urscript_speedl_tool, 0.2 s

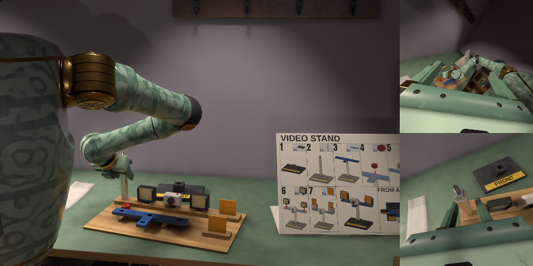R -245 520 1342, 24 67 70, 95 -1 -32, 40. L -606 140 1210, 97 10 20, 23 -39 -89, 110. Camera 626, 0 27 96, 100 -1 0

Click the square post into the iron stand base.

speedl(in_tool([0.003, -0.001, 0.045, 0.00, 0.00, 0.00]), a=5) # right
rq_move(162) # right
speedl(in_tool([0.000, 0.000, 0.000, 0.00, 0.00, 0.00]), a=5) # left
rq_move(0) # left
